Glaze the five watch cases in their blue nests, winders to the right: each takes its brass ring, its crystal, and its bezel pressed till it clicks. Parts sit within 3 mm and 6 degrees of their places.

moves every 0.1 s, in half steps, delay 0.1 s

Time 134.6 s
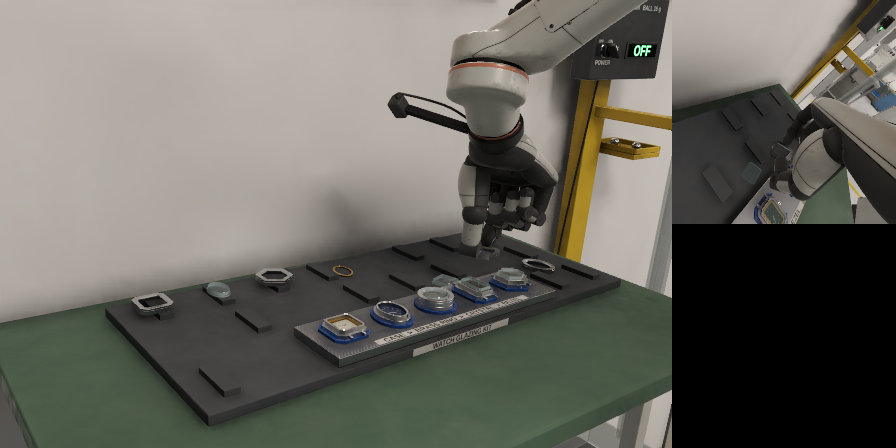C518 R553579474499600502557499582014t525542655i525590657m509564589r486560580l469559572e616457400

R474500400497550499500
R484500432495534498500
R492500464495520498500
R499500485
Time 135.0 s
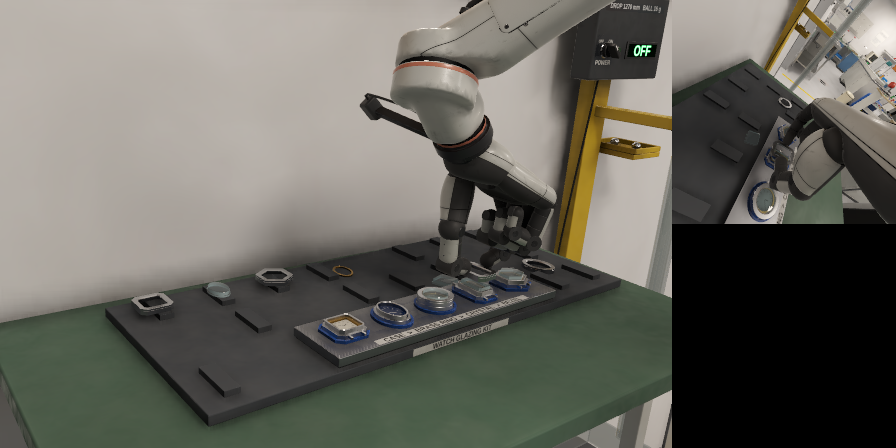C518 R548579456499600502580500560014t525542655i525590657m509564589r486560580l469559572e608461396

hold
hold
hold
R502506499
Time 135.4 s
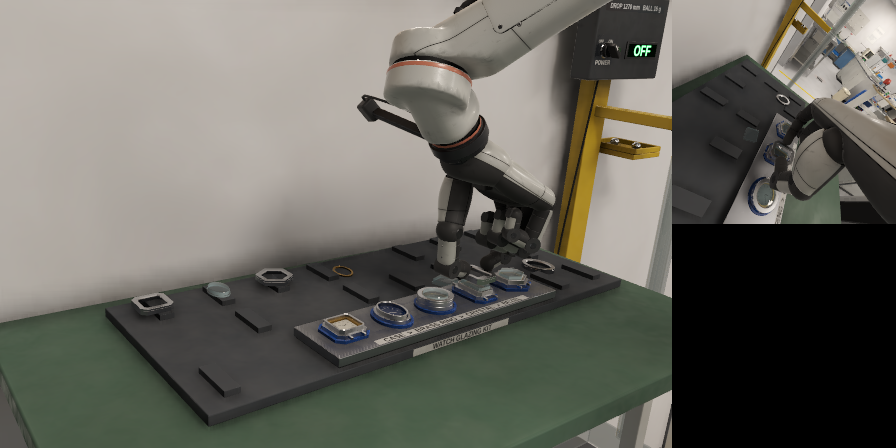C518 R548579455500600501581500558014t525542655i525590657m509564589r486560580l469559572e607462396

R502512499
R503514501
R503512501
R502508499
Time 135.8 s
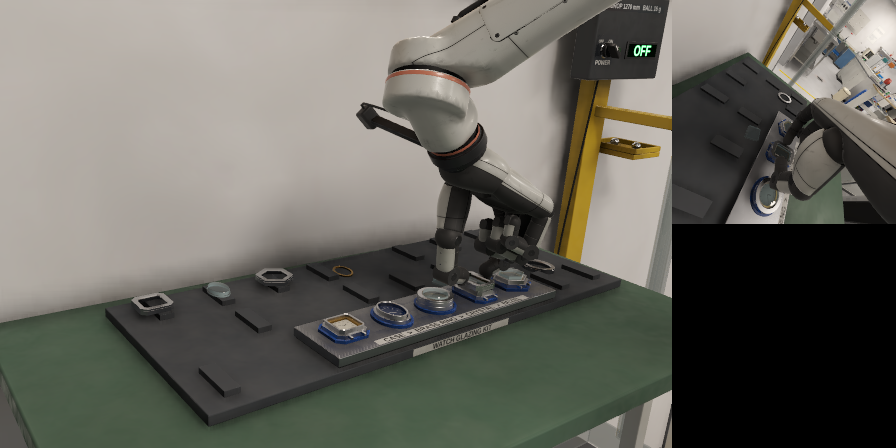C518 R548582455500600500581500558014t525542655i525590657m509564589r486560580l469559572e606463396

R502506499
hold
hold
hold
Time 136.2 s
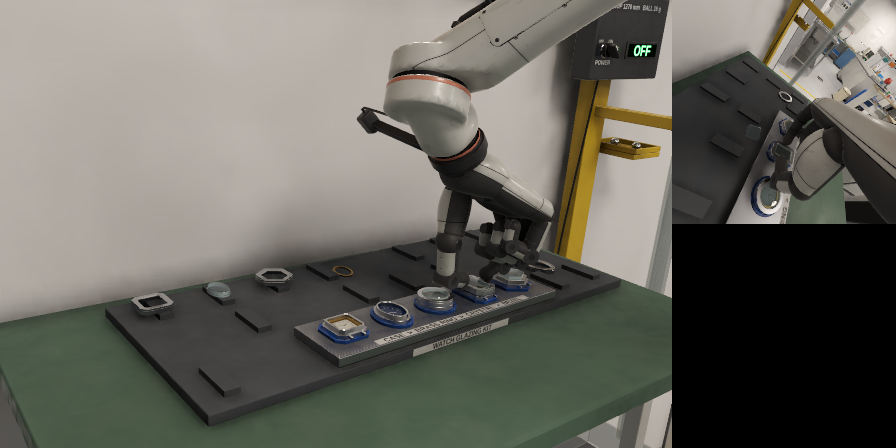C518 R548583455500600500581500558014t525542655i525590657m509564589r486560580l469559572e606464397

R502508499
R502514499
R502522499
R502528499
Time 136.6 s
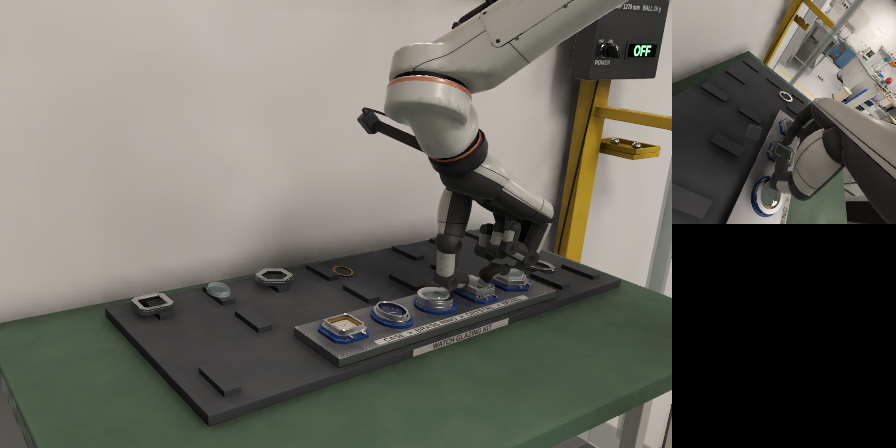C518 R548583455499600501581500558014t524542654i525590656m509564589r486560580l469559572e605464397

hold
hold
R502514499
R502508499
R502504499
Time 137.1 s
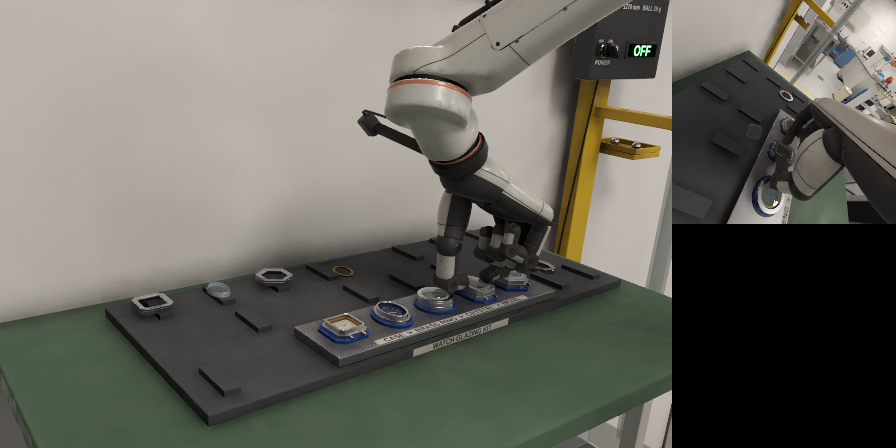C518 R548584455499600501581500558014t524542654i525590656m509564589r486560580l469559572e605464397

R502500499
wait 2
R502500499
R502498499
R502496499
hold
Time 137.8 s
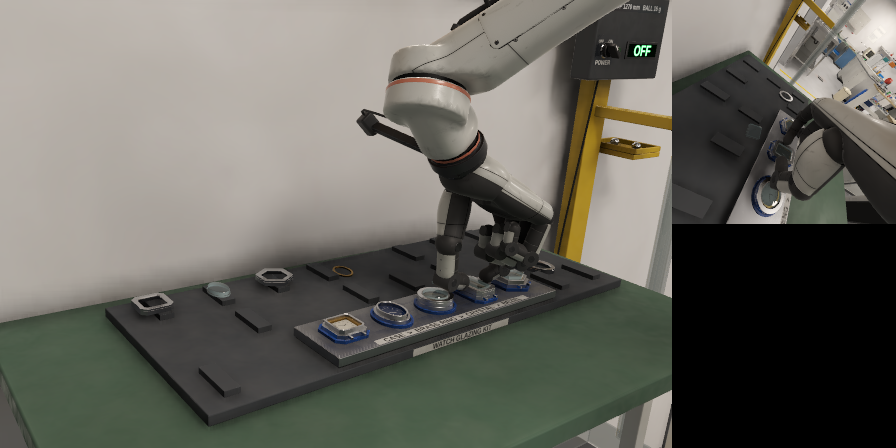C518 R548584455500600500581500559014t524542655i525590657m509564589r486560580l469559572e605464397

R502496499
hold
hold
hold
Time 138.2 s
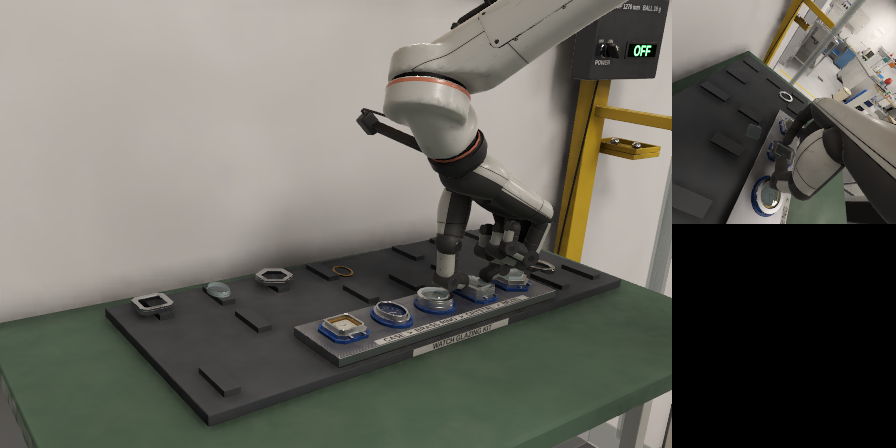C518 R548583455500600500581500559014t525542655i525590657m509564589r486560580l469559572e606464397

R502496499
R502494499
hold
hold
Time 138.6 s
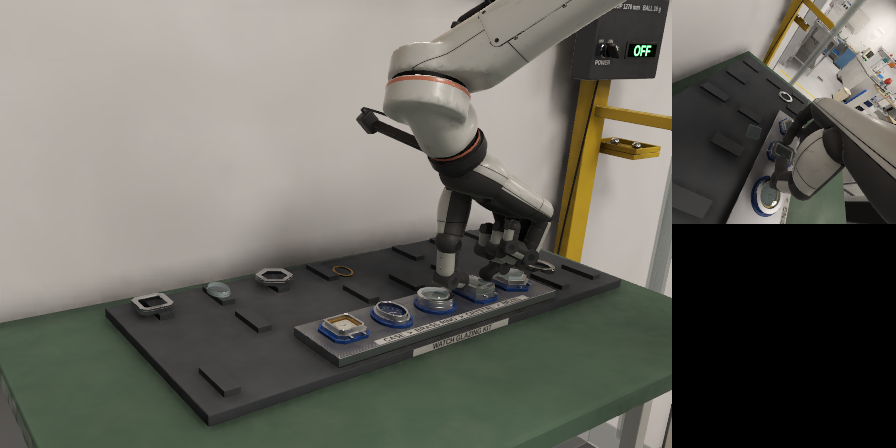C518 R548583455500600500581500559014t525542655i525590657m509564589r486560580l469559572e606464397

hold
R502502499
R502506499
R502506499
R502504499
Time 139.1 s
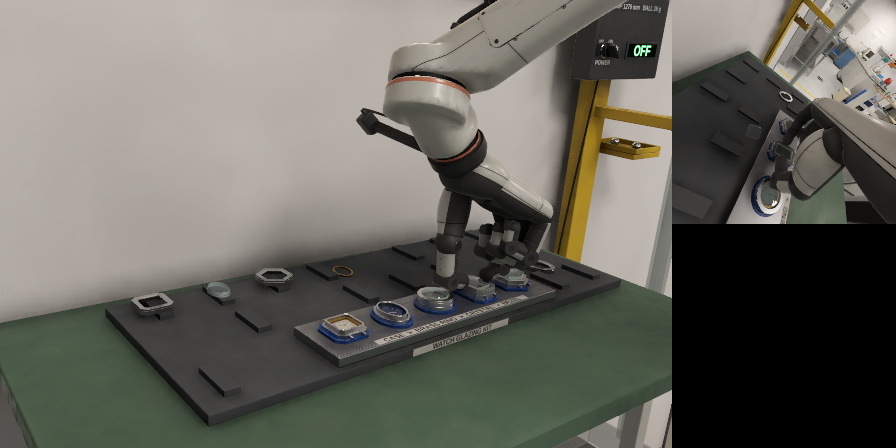C518 R548584455500600500581500558014t524542655i525590657m509564589r486560580l469559572e605464397

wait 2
Rt500508497i501492497
Rt500499500i500499500
Ri500501500
Rt500498500i500502500
Rt500497500i500503500
Rt500496500i500503500
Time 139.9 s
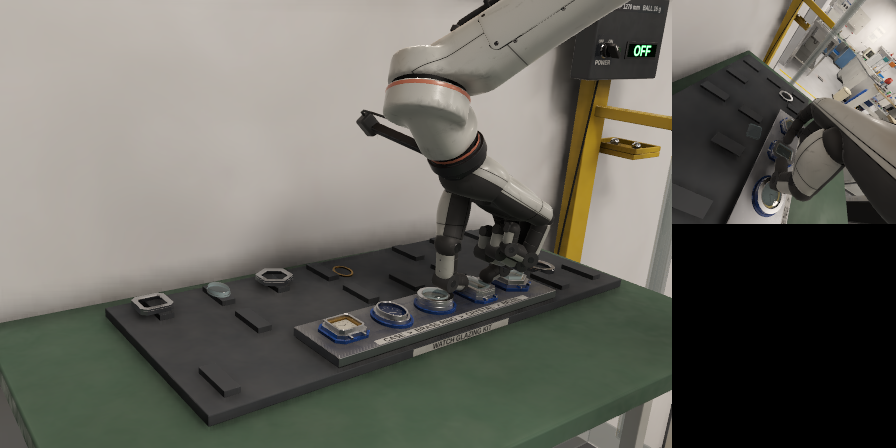C518 R548584455500600500581500558016t524541655i525592657m509564589r486560580l469559572e605464397

Rt500496500i500504500
Rt500496500i500502500
Rt500496501
hold
hold
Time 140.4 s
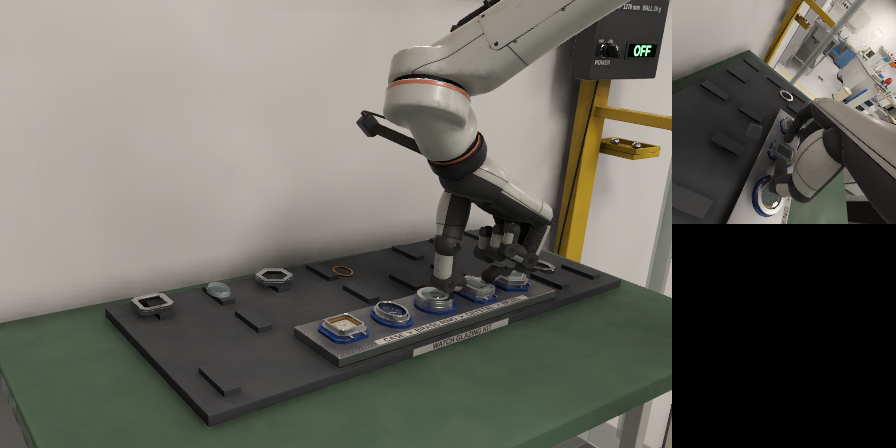C518 R548584455500600500581500559022t524537654i525595657m509564589r486560580l469559572e605464397

hold
hold
R500486500t499494501i499506500m500498506r500500504l501498505
R494474501501496502500t499493501i498507500m500497510r500498505l500498504
R470470503505484504500t499497500i498504500m500497511r501496506l500497508
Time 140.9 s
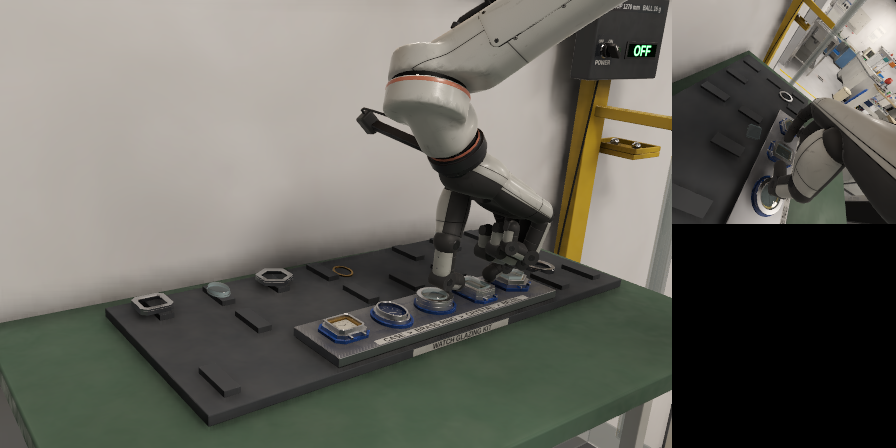C518 R548582455499600500581500559027t524533655i524598657m509563592r486560582l469558574e606464397

R439478505507470505500t500501499i499500500m500500509r500498508l500499504
R405488510509454509500t500503499m500501506
R380496514512442514500r499501505l501500502
R370498515512436518500m500500502r500500503l501500502
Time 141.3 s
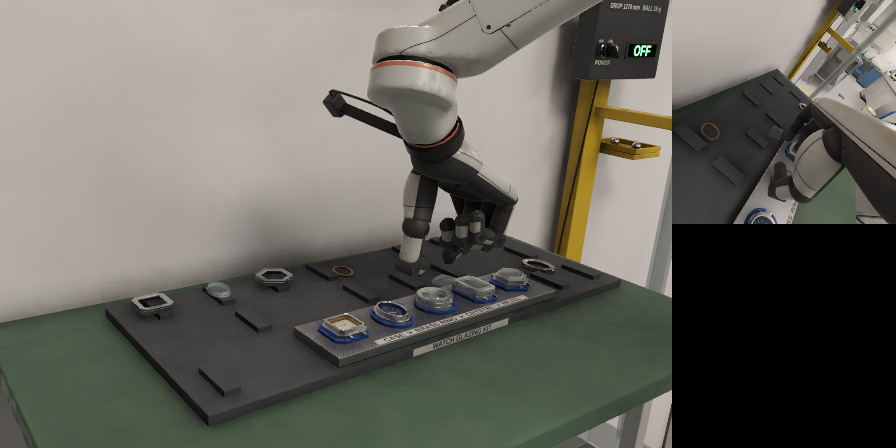C518 R532579457494600504563500578027t523532655i523600657m509562604r486557590l469556580e605464394

R368496516510434519500r500500503l501500502
R366496517508434523500l500500502
R369498518506434524500l500500502
R387502517503442523500l500500502
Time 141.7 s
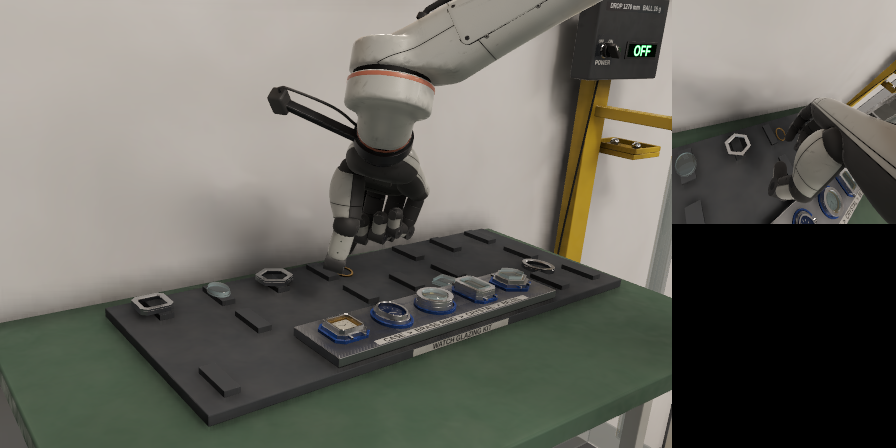C518 R502579460479598504519500598027t523533655i523600657m509562605r486557594l469556582e601467394

R408504515501454520500
R446508509500472513500l501499501
R475510504500486509500
R494506501
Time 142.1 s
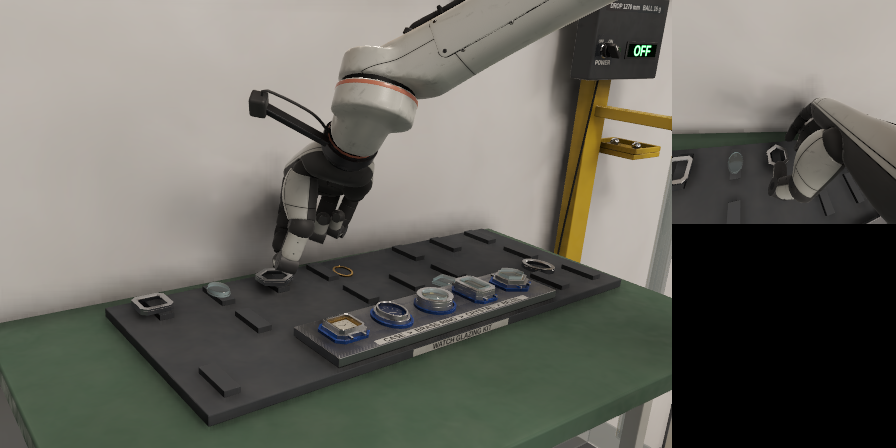C518 R484581462471596497489500599027t523533655i523600657m509562605r486557594l470556584e598472398

hold
hold
hold
R502506499
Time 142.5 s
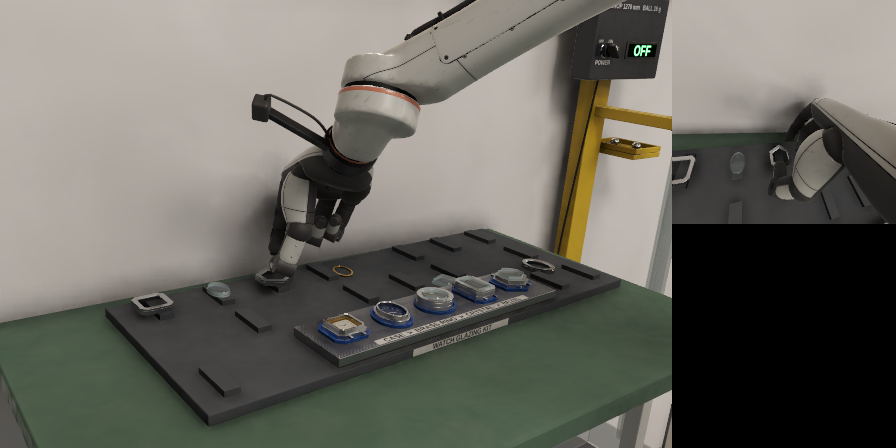C518 R484582463469595497488500599027t523533655i523600657m509562605r486557594l470555584e597473399

R502514499
R502520499
R502516499
R504510498
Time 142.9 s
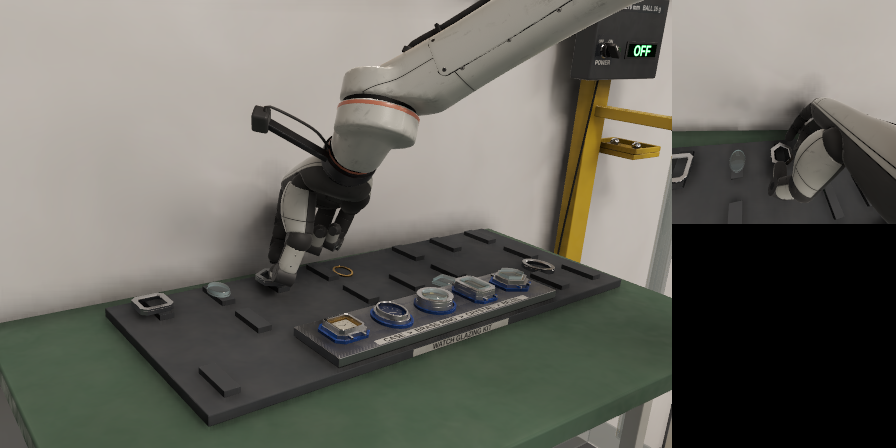C518 R484585463469595496488500599027t523533655i523600657m509562605r486557594l470555584e597474399

R504504498
hold
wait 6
Rt501507500i501495500
hold
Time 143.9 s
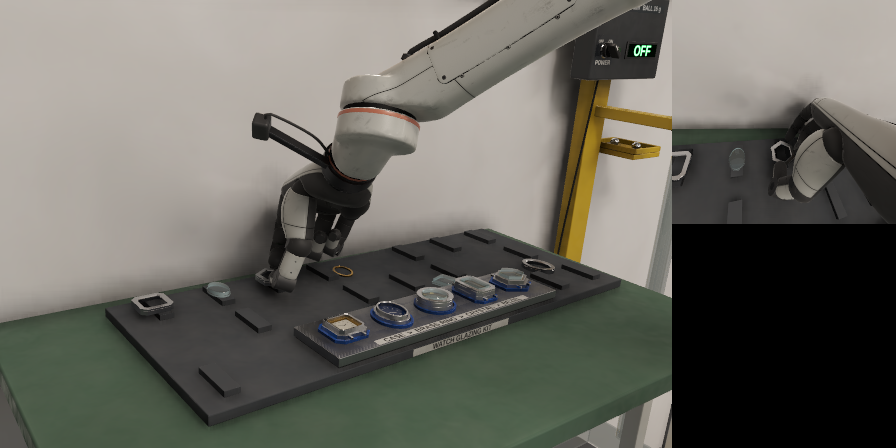C518 R484587463469595497488500599027t523533655i523600657m509562605r486557594l470555584e596475399

Ri501495500
Rt500499500i500498500
Rt500503498i501494498m500500499r500500498l500500499
Rt501509496i502489495m500500495r500500496l500501497
Rt501515495i502486494r500500496l501501496
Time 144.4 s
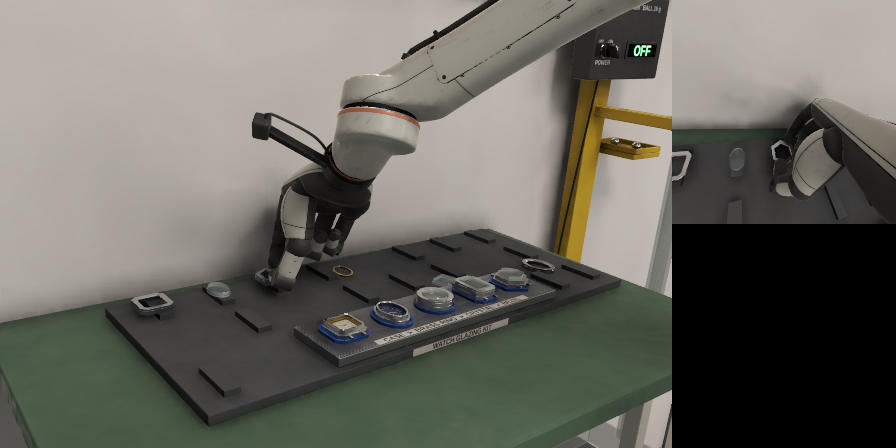C518 R484587463469595497488500599020t524537655i524595657m509562605r486557594l470555584e596475399

Rm500500495r500500496l501501496
Rt501516495i502485494m500500496r500500496l501501496
Rm500500496r500500496
Rm500500496r499501496l500501497
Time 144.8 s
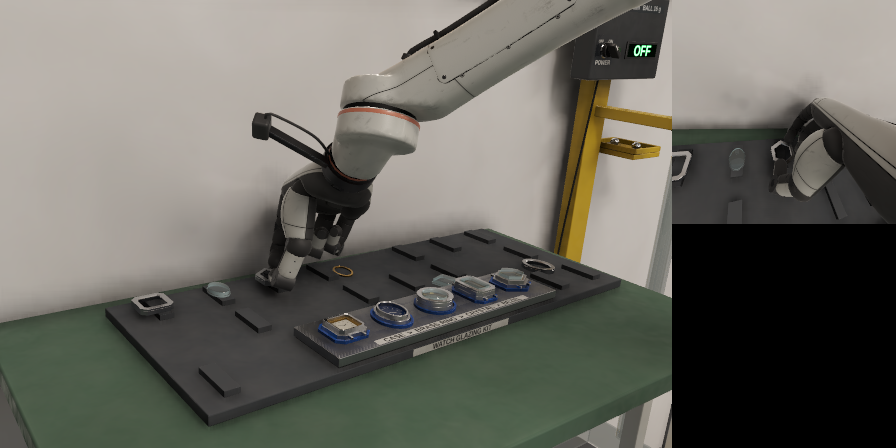C518 R484587463469595497488500599020t524537655i524595657m509562599r486557588l470557579e596475399

Rt502516494m500500496r499501496l500501497
Rm500500496r500501496l500501497
R502490499m500500496r500501496l500501497
R504478498
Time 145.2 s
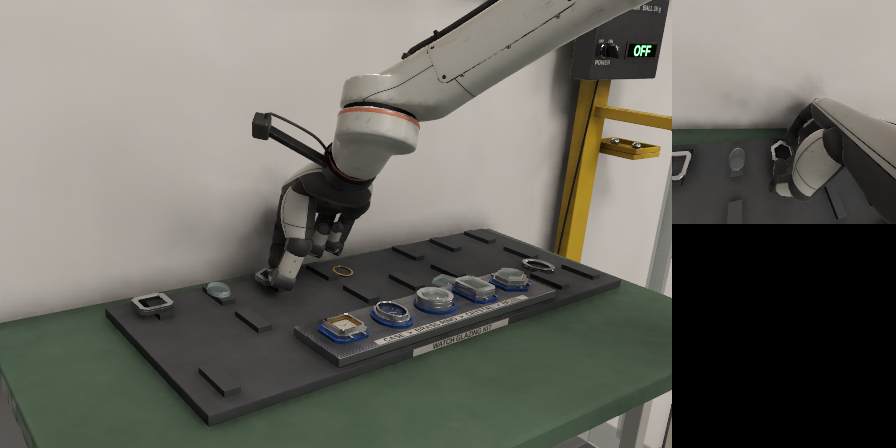C518 R484587463469595497488500599020t524537655i524595657m509562593r486558583l470558575e596475399

R517464498t501516494m500501497r499502498l500501498
R540460499
R573468502
R604484504501500497500m500501499r500502499
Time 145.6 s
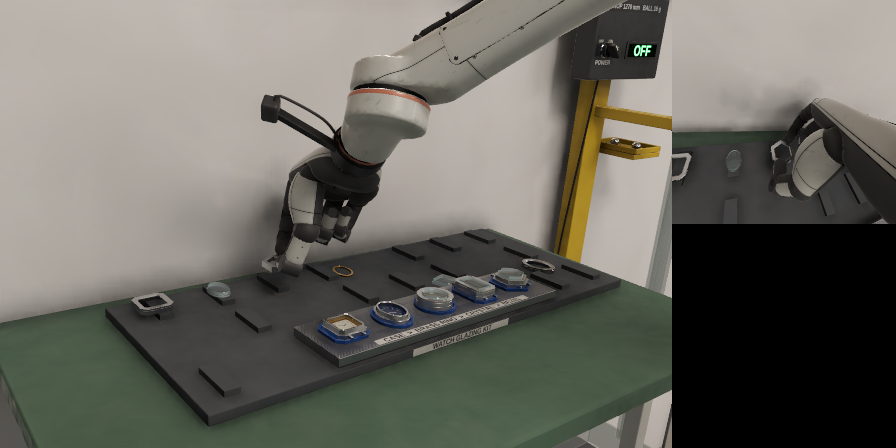C518 R487581463469595497488500599020t524537655i524595657m509563590r486560580l469559573e600470398

R623494505500500496500
R626498503
R631500503500500496500
R632500502
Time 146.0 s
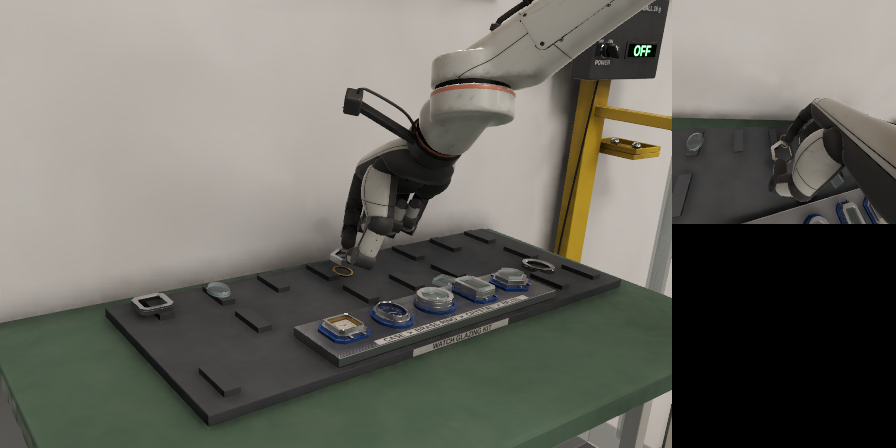C518 R511579464470595497489499599021t524537655i524595657m509564589r486561580l469559572e614457396

R631500503499502494500
R631500503
R627502505500500496500
R623502505500500496500
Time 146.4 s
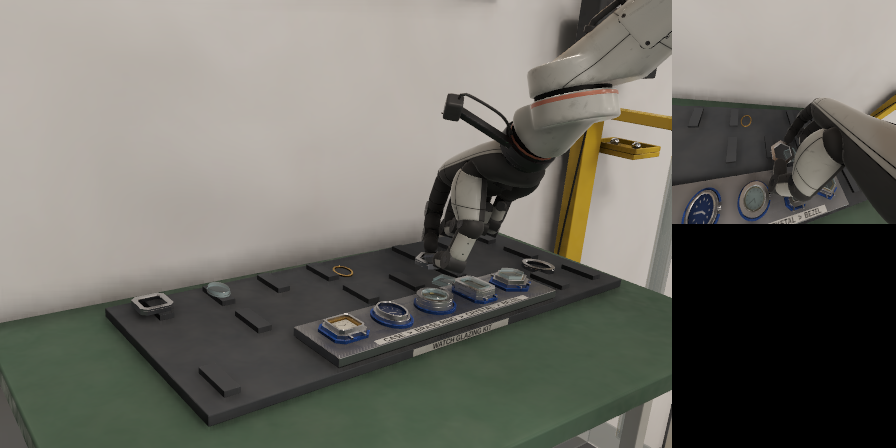C518 R539578465472596498489499599021t524537655i524595657m509564589r486561580l469559572e630448393

R601502503
R571500501500500496500
R539502502
R517502502
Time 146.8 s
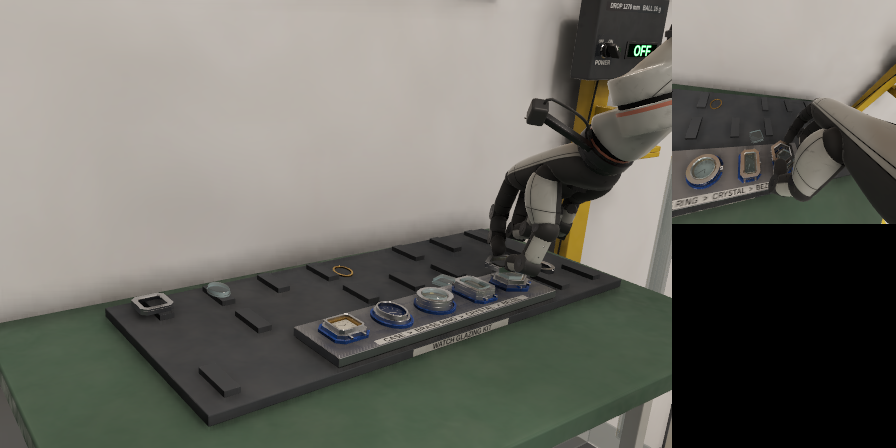C518 R560578466474596498489499599021t524537655i524595657m509564589r486561580l469559572e641443389

hold
R502498499
hold
hold
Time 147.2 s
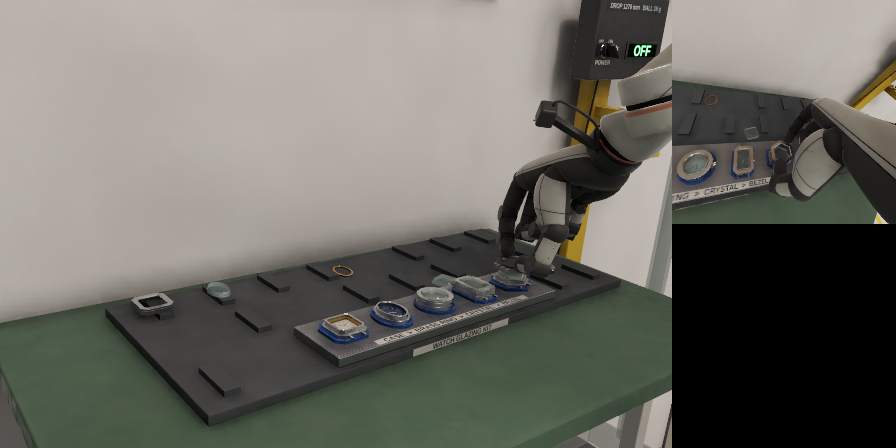C518 R562579466475597498489499599021t524537655i524595657m509564589r486561580l469559572e642443389

R502506499
R502514499
R502516499
R502512499
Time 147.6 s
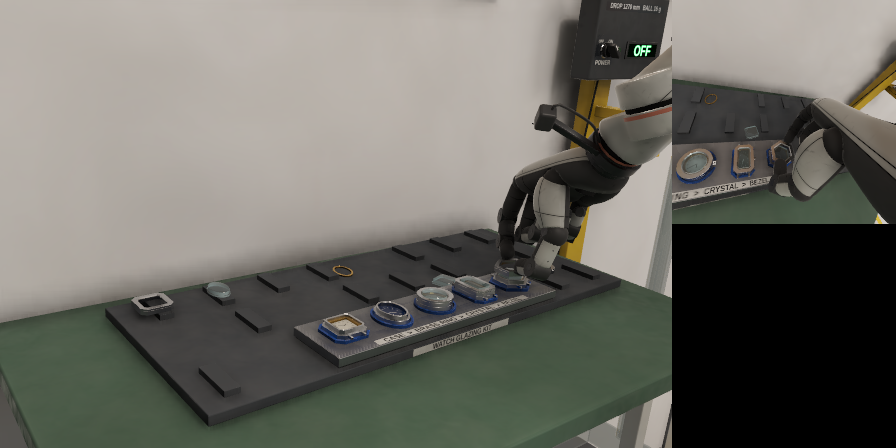C518 R562580466475597498489499599021t524537655i524595657m509564589r486561580l469559572e641443390

R503508501
R503506501
hold
hold
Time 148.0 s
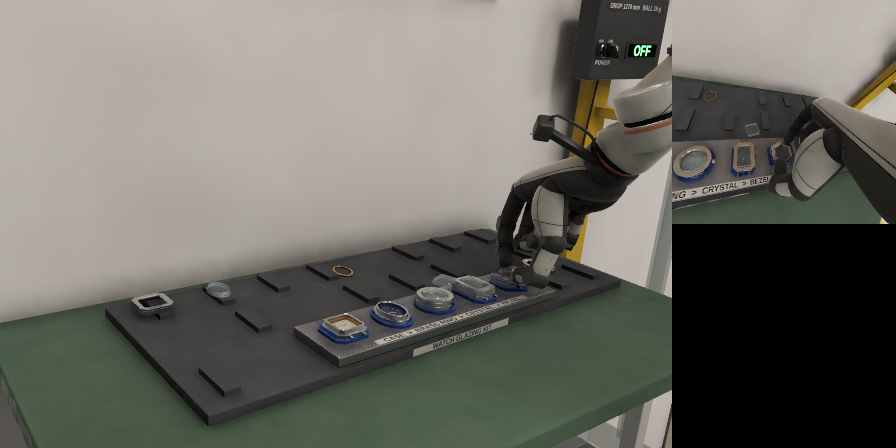C518 R562583466475597498489499599021t524537655i524595657m509564589r486561580l469559572e639444391

R500500500501502488500
R498502501504502478500
R496502500503500471500
R496502500504500469500
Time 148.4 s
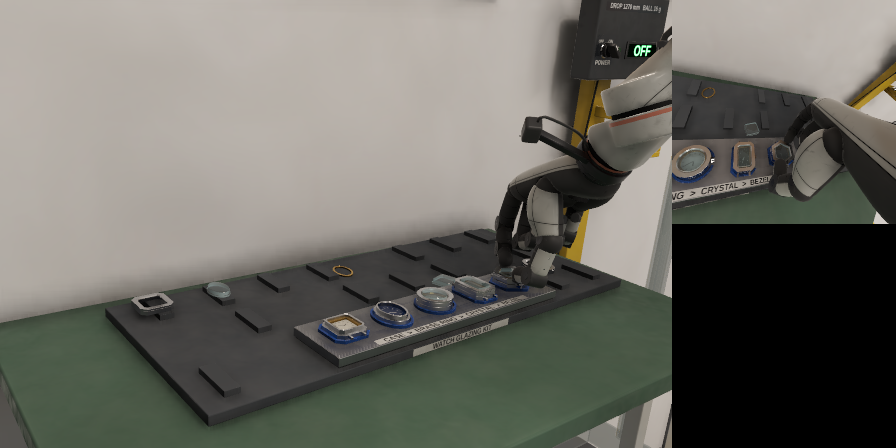C518 R562583466482598499490499599021t524537655i524594656m509564589r486561580l469559572e638444391

R497506499502500474500
R499510498
R502516499
R504522498
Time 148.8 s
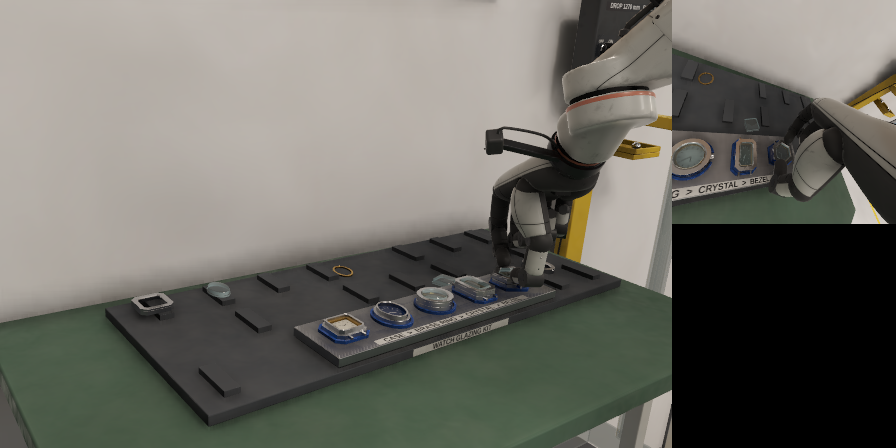C518 R562583466499600501490499599021t524537655i524594656m509564589r486561580l469559572e633446392

R504524498
hold
R502518499
R502510499
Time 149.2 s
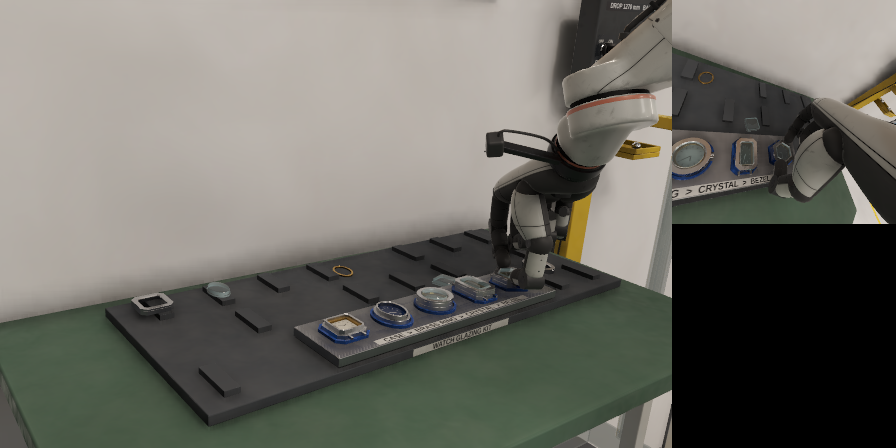C518 R562584466498600501490499599022t524536654i524594655m509564589r486561580l469559572e632446393

R504504498
R504500498
R502500499
hold
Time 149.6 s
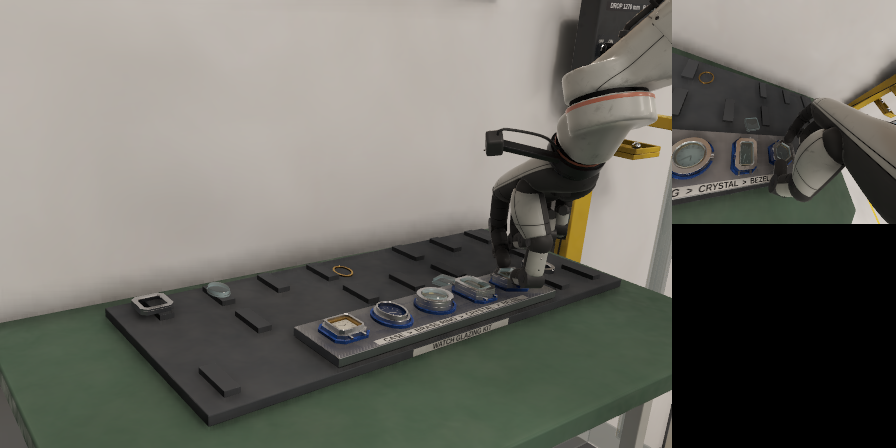C518 R562583466499600501490499599021t524537655i524595656m509564589r486561580l469559572e633446392

hold
R502498499
R502496499
R502496499
R502494499
hold
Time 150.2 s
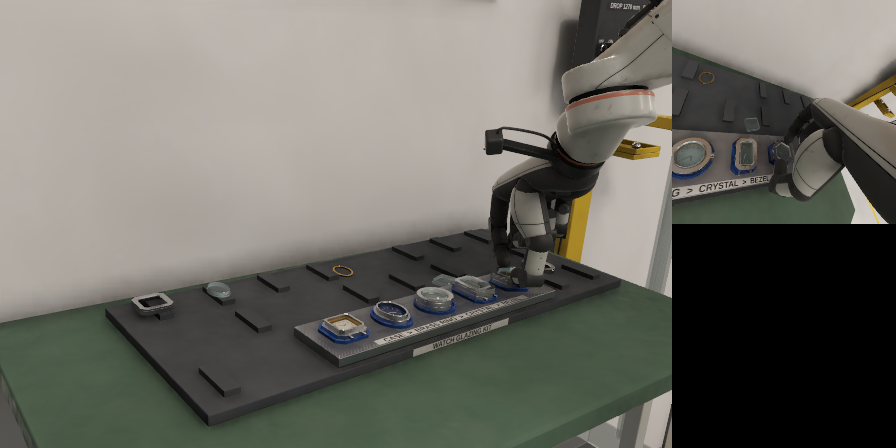C518 R562583466499600501490499599021t524537655i524595656m509564589r486561580l469559572e633446392

hold
hold
R502500499
R503502501
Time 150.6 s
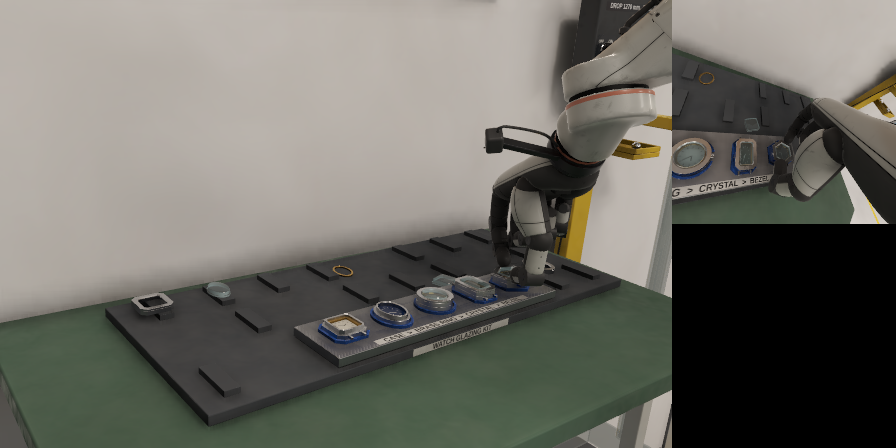C518 R562583466499600501490499599021t524537655i524595657m509564589r486561580l469559572e633446392

R503504501
R502504499
hold
R502502499
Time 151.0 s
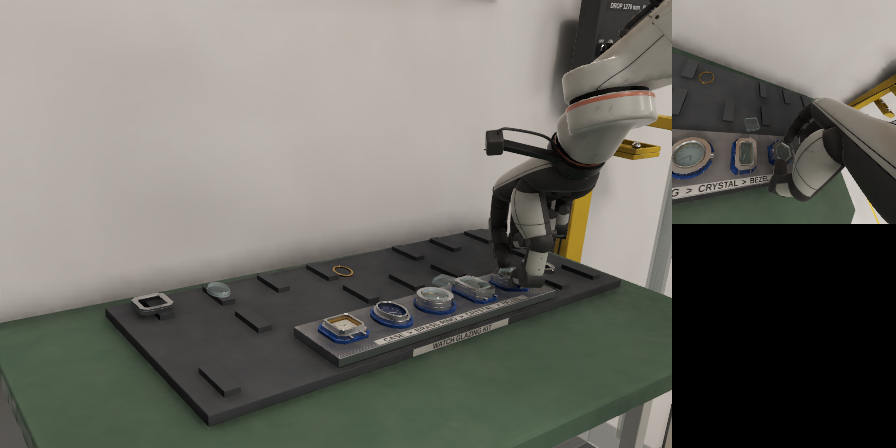C518 R562583466499600501490499599021t524536655i524595657m509564589r486561580l469559572e633446392

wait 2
Rt500508497i501492497
Rt499500500i500499500
Rt500499500i500501500
Rt500498500i500502500
Rt500497500i500503500
Rt500496500i500504500
Ri499504500
Rm500499504r500499502l500499502
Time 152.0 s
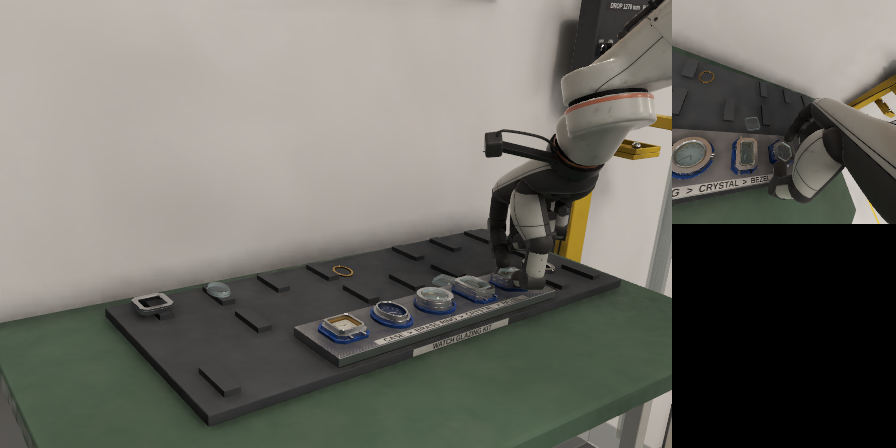C518 R562584466499600501490499599027t524533655i524598656m509564589r486561580l469559572e633446392

Rm500498509r500500505l501496504
Rt500501500m500497511r500498505l500498506
Rm500499510r500497509
Rm500500507l501499508
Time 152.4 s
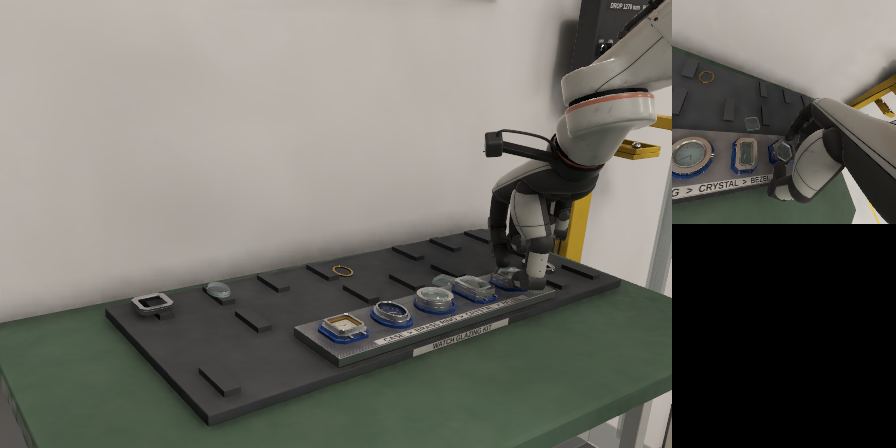C518 R562584466499600501490499599027t524532655i523600657m509561599r486560585l469557577e633446392

Rm500501505r500501505
Rr500500503l501498504
Rr500500503l500500502
R502494499t500503499i500499499r500499502
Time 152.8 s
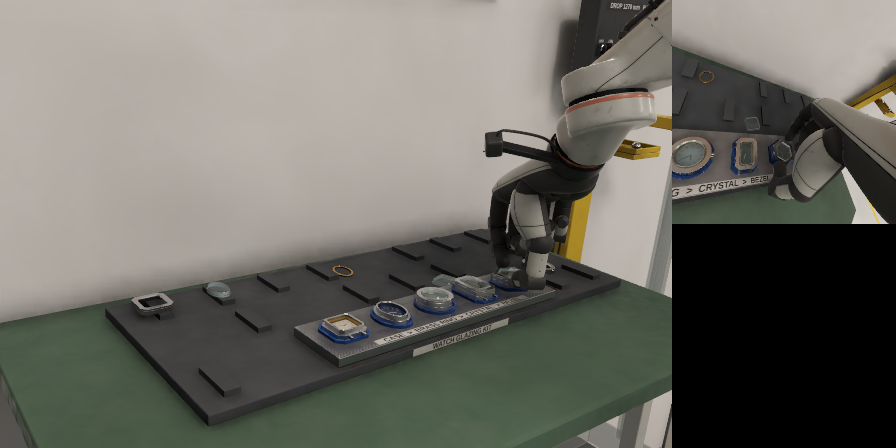C518 R562584466499600501490499599027t524533655i523600657m509562605r486558592l470555584e633446392

R502488499t500506499i501496499m500500499r500499500l501501499
R500484500499492498500t500502500i500499500m500500501r500499501l501500500
R496488502497480499500t500504499i500496499m500500498r500500499l501500498
R492494502493472499500t500499500i500500501m500500501r500500501l500500501
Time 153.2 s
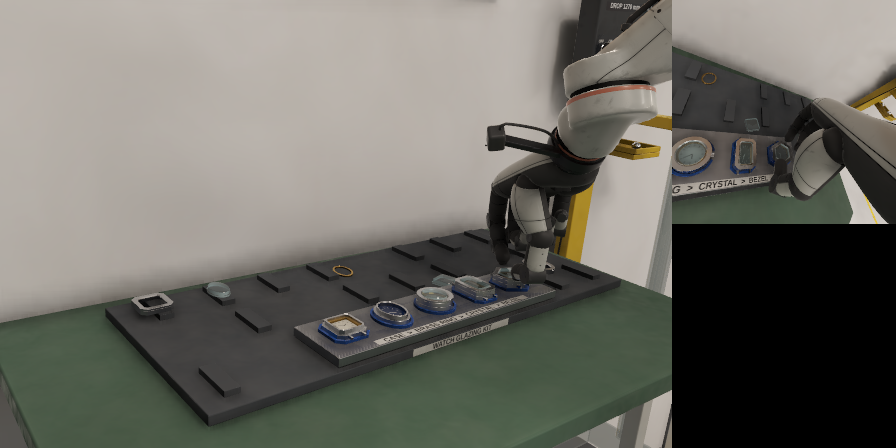C518 R562582466500600500485500599022t524537654i524598656m509562605r486557593l470555584e634446392

R492498502490466498500t500499500
R490498503489464497500
R490498503492468498500
R490498503492470498500
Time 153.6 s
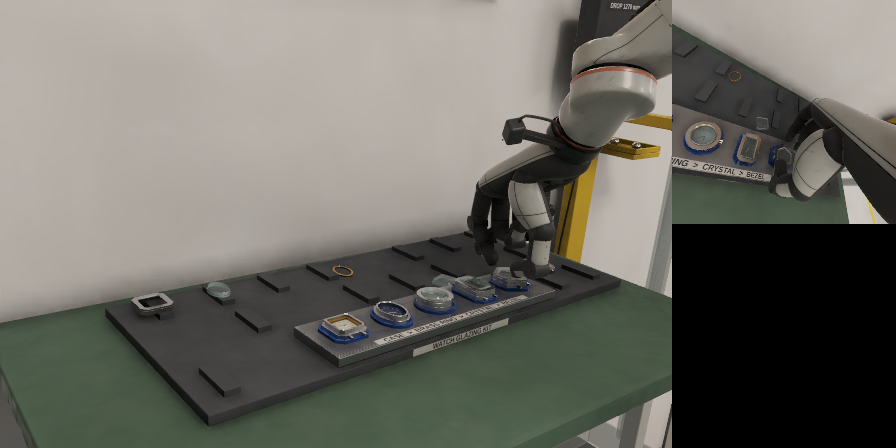C518 R560582466503600494461507592022t524536654i524598657m509562605r486557594l470556585e636446393

R493496504492472498500
R493498504492472498500
R492498502491472496500
R492500502491472496500
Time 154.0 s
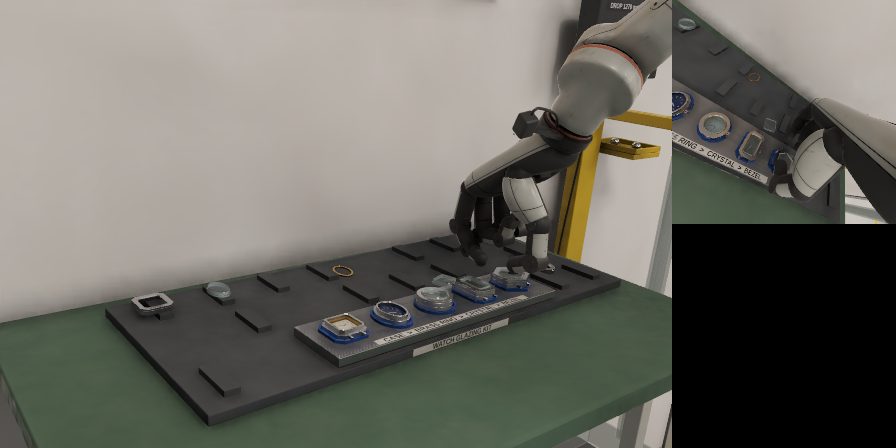C518 R558582467509599489443514581022t524536654i524598657m509562605r486557594l470556585e635446396

R489498501491470496500
R489498501493466495500
R487498500493460495500
R486500499494456494500
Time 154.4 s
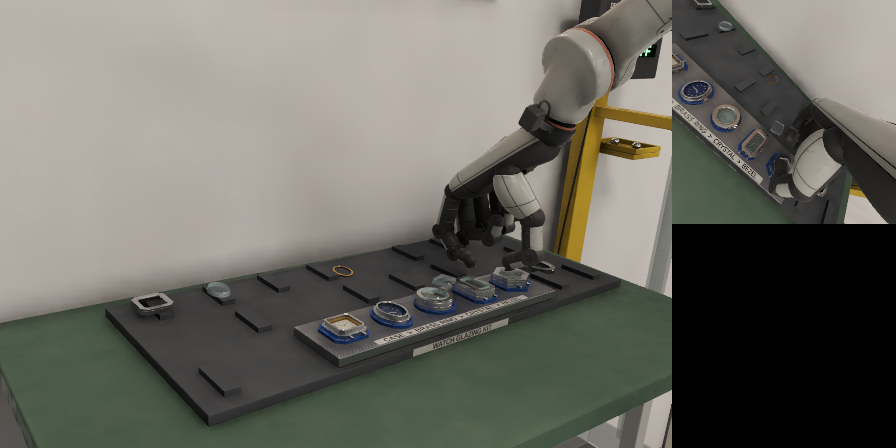C518 R555581467516598487426521563022t524536654i524598657m509562605r486557594l470556585e633449400

R486498499495454496500
R486498499497452499500
R486498499497446504500
R485500497498444505500
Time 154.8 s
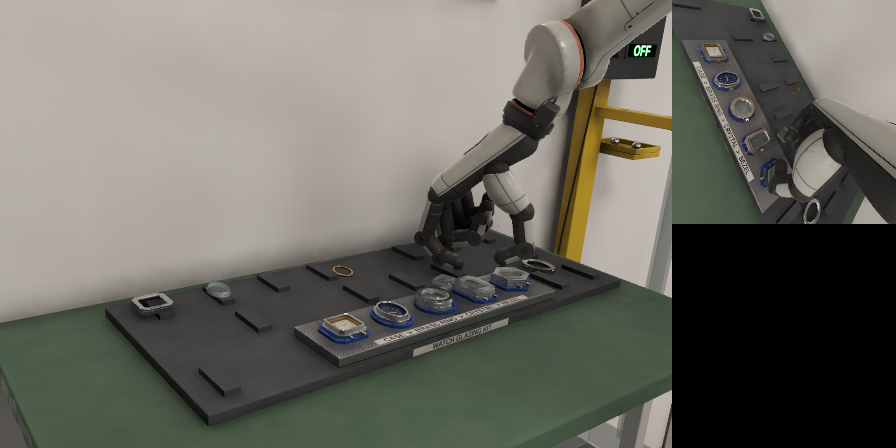C518 R552581467524597493409525532022t524536654i524598657m509562605r486557594l470556585e630452405

R486498499499444512500
R487498498500446516500
R488498499498446517500
R487498498494442519500
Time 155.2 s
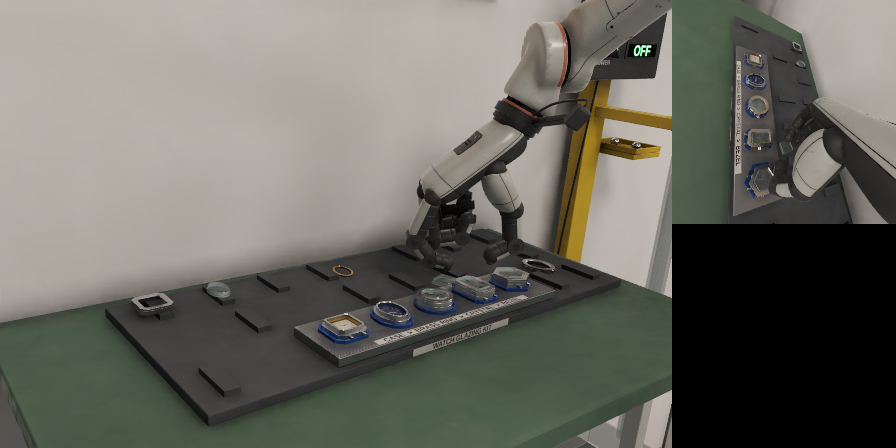C518 R548581468517599503402517491022t524536654i524598657m509562605r486557594l470556585e628455410

R487498500491438521500
R488500502490440519500
R489504501490448515500
R493508499492462506500
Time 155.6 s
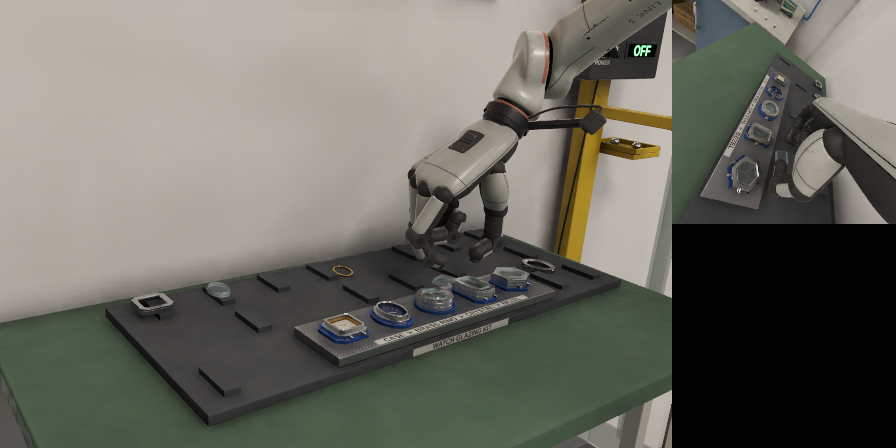C518 R543581468502600503414503449022t524536654i524598657m509562605r486557594l470556585e625461418

R497512499495480503500
R501510497
hold
R504500498499500498500
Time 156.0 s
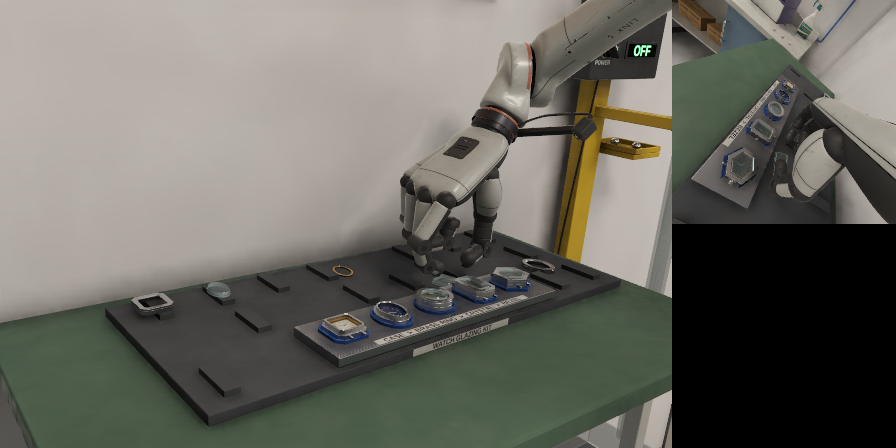C518 R542584468499600500422499438022t524536654i524598657m509562605r486557594l470556585e622467423

hold
R502498499500500500500
R502502499
R504512498
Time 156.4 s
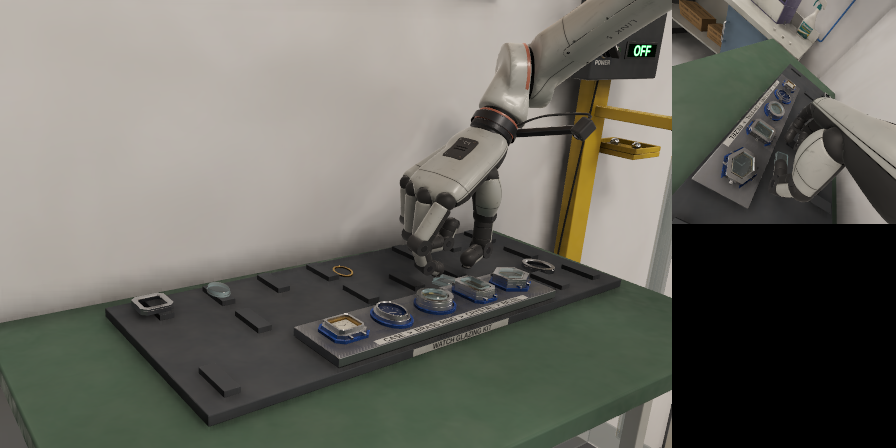C518 R542584468499600500422500438022t524536654i524598657m509562605r486557594l470556585e622467423

R504520498
R502520499
R502512499
R502506499
